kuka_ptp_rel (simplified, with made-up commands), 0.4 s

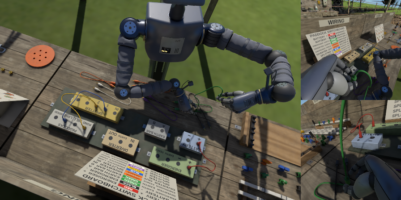R joints 55 10 -102 112 -6 -68 143, 379 192 43, 5 78 -63, 100 -8 -2, 16, tips 15 25 125, 15 69 126, 6 43 74, -10 40 66, -22 39 59. L joints 101 59 -77 90 141 -81 3, 462 186 398, -52 -43 -74, -64 77 0, 3, tips 15 -34 125, 16 -59 127, 7 -45 63, -10 -42 56, -22 -42 51. Torso joints 731. Base. Camera 812 -189 1081, -43 8 -90, 1 100 9

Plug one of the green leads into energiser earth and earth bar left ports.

R: PTP_REL {A1 -0.24, A2 -0.97, A3 -0.25, A4 -1.47, A5 -0.26, A6 0.43, A7 0.33}
R: GRIP(15.6)
L: PTP_REL {A1 0.12, A2 -0.04, A3 0.04, A4 -0.07, A5 0.03, A6 -0.10, A7 0.09}
L: GRIP(0.0)
SET_torso({t1 -1.1})
